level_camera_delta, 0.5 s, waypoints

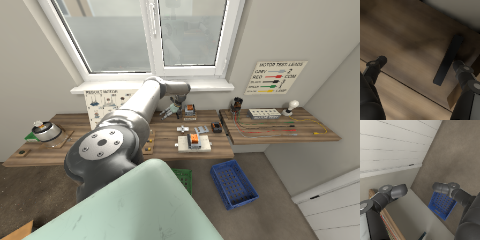R 641 536 -151, 63 76 14, -63 61 -49, 38, tips 0 -29 129, 23 103 129, 0 27 131, -23 103 129. L -62 660 754, -28 93 24, 88 15 45, 113, tips 0 67 145, 23 -102 130, 0 -64 147, -23 -103 129. Base. Head 52 43. Camera 687, 0 69 73, 100 0 0

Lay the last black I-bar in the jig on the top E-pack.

R500500500500500500501t500500500i500499500m500500500r500500500 L430503462500500500499t500496500i500500500m500500500r500500500 B500500500
